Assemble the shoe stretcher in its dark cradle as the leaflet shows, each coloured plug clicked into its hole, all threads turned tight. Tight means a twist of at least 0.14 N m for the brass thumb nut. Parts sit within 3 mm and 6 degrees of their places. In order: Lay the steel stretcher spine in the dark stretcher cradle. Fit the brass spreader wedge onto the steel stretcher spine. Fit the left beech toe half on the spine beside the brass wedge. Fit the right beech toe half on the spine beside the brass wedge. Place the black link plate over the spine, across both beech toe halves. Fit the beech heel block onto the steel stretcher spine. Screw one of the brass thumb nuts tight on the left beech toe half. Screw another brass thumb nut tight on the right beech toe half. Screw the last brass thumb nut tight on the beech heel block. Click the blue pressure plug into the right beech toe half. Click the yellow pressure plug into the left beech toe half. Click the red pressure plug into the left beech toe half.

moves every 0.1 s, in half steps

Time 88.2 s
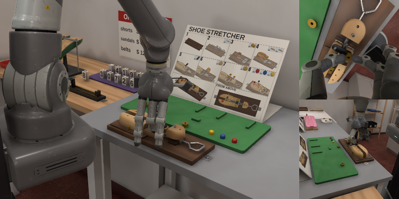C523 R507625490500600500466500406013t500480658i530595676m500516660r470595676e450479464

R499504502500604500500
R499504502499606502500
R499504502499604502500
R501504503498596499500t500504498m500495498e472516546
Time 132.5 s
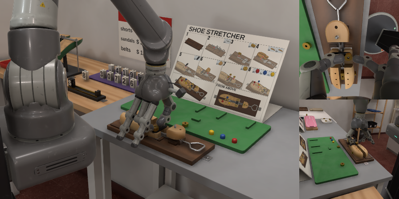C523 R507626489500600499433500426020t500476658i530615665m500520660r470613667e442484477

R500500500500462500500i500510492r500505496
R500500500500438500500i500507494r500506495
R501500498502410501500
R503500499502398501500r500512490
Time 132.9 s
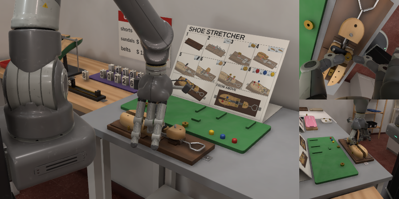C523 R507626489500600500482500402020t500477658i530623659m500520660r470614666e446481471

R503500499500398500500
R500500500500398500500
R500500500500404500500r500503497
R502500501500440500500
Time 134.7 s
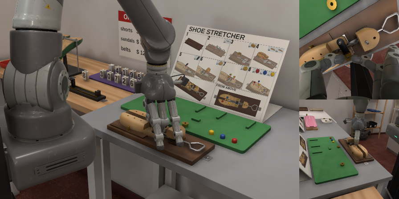C523 R507626489500600500526500403014t500478658i530610669m500515660r470614666e450480466

R497504498500584500500i500498501r500492505
R498504499500584500500i500498501r500492505
R497504501498586499500i500494503r500492505
R497502501498586499500i500494504r500492505
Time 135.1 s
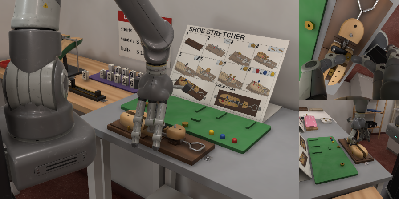C523 R507626489500600500464500407013t500479658i530606671m500515660r470605672e446481470

R497502501500584500500i500494504r500492504
R499504502500584500500i500495503r500495502
R499504502500580500500i500499501r500497501
R500502500500552500500r500496502
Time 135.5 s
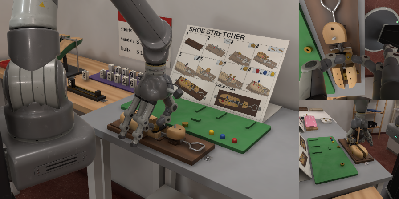C523 R506626490500600500420500440014t500479658i530602674m500515660r470598675e442483476

R500504500500522500500
Ri500504497m500477486
R501500498500498500500
hold
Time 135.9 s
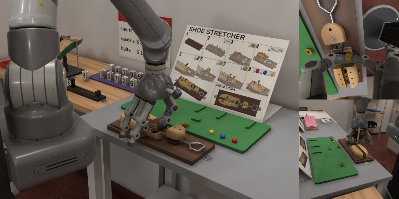C523 R506626490500600500420500440014t500479658i530605672m500515660r470595677e441484477

Ri500499501
Ri500496502
hold
R500500500500510500500i500500499
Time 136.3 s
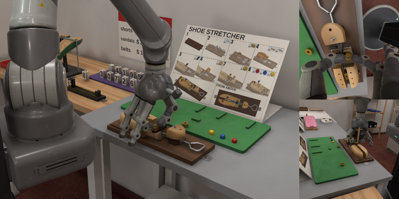C523 R506626490500600500419500441014t500479658i530602674m500515660r470595677e441484477

R502502501500524500500i500498501
R502502501500534500500i500496502
R502502501500538500500
R501502503500532500500
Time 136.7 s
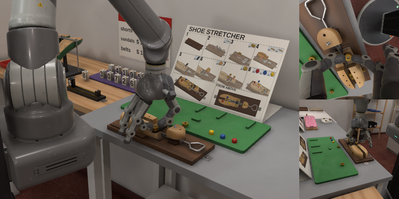C523 R506626489500600500408500462014t500479658i530599675m500516661r470595677e439485480

hold
Ri500498501
hold
hold
R500500500500500500500
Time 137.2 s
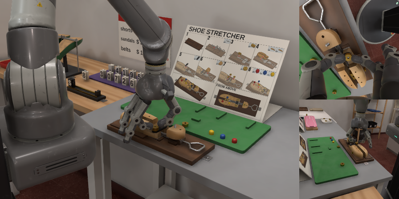C523 R506626489500600500406500465014t500479658i530597676m500515661r470595677e438486481

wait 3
Rt500509495m500485492
Rt500502499m500497499
Rt500499500m500501500
Rt500497500m500503500
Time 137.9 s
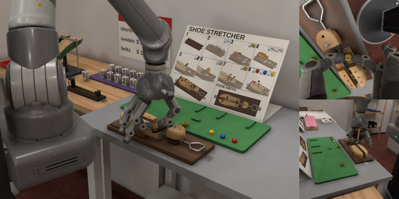C523 R506626489500600500406500465014t500478659i530597676m500515661r470595677e438486481

Rt500496500m500504500
Rt500495500m500505500
Rt500498500i500510494m500505500r500511494
Rt500500499i500516490m500503500r500517491
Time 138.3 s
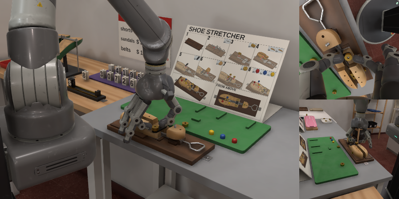C523 R506626489500600500406500465023t500474658i530598675m500520661r470596676e438486481

Rt500502500i500516490r500519489
Rt500502500i500518488r500516489
R500496500i500512491r500512490
R500488500500502500500i500509492r500511491
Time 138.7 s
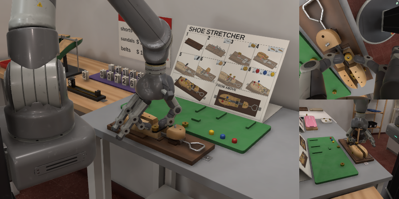C523 R506626489500600500406500465023t500476658i530621661m500522661r470617663e438486481

R499478509
R499466528i500503497
R498466553t500499500i500506495
R494480578e462526542
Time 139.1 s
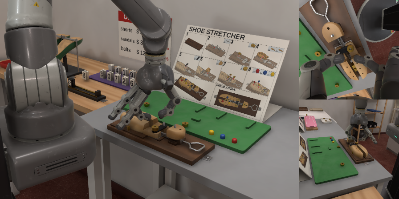C523 R506619495500600500406500466022t500476658i530618662m500522661r470624657e433485479

R492492596e461540563
R489498604500502500500e465546563
R491500602e465552563
R492500601e475550555
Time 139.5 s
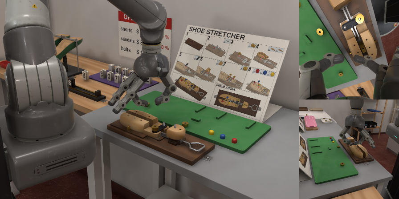C523 R504618517500600499406500467023t500475658i530624657m500522661r470624657e424496493

R492502603502500501500e481548549
R493504602e480558556
R492506596
R492512585
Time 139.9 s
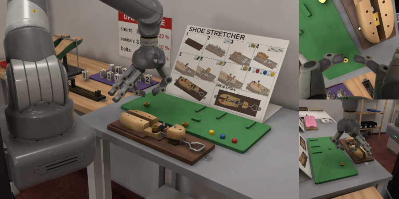C523 R501619540500600499406500467023t500475658i530624657m500522661r470624657e419507505

R496516563e494546536
R499516539e488542530
R498514522e491528518
hold
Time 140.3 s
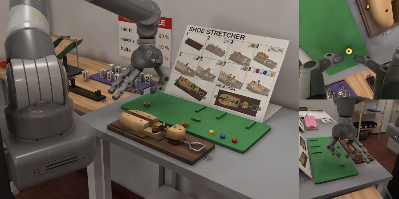C523 R500622550500600499406500467023t500475658i530624657m500522661r470624657e418516511

R502500501
hold
hold
R499506497
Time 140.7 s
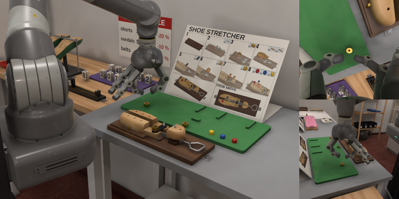C523 R500622550500600500406500467023t500475658i530624657m500522661r470624657e418516511

R499512497
R498524499
R497532501
R498536499
